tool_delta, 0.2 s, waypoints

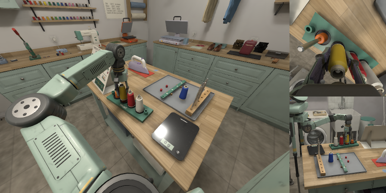R -141 378 496, 0 100 0, 100 0 -2, 43. Base. Head -24 40. Camera 1355, 0 64 77, 100 0 0

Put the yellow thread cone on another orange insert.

R500501509500500500491 B500500500 E501500
